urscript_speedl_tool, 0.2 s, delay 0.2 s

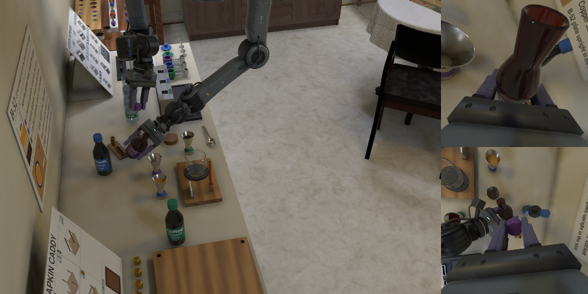R -314 993 1481, -22 92 -32, -83 -34 -43, 31. L -351 1179 1467, -76 45 -47, -65 -61 46, 62. Base. Camera 1251, -2 62 78, 100 3 0

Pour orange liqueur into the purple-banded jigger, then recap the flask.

speedl(in_tool([0.067, -0.009, 0.159, -0.38, -0.33, -0.60]), a=5) # right
rq_move(201) # right
speedl(in_tool([-0.013, -0.009, -0.009, -0.13, -0.24, -0.62]), a=5) # left
rq_move(147) # left
set_base([0.000, 0.000, 0.00])
